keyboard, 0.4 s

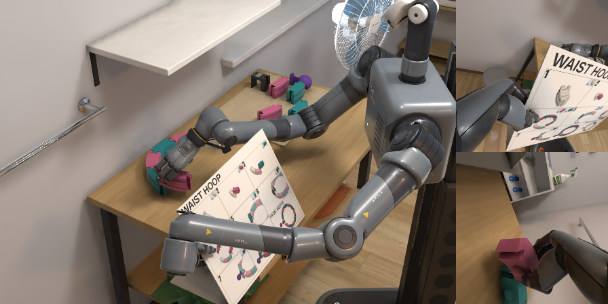R -202 1116 1509, -52 80 31, -51 0 -86, 32, tips 17 22 123, 26 70 125, 6 70 125, -14 64 120. L -71 1057 1108, 67 50 55, 74 -51 -44, 0, tips 17 -39 124, 24 -52 125, 6 -53 124, -13 -54 121. Camera 1205, -1 57 82, 100 2 0

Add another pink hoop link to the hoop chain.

R> f10 w1 x15
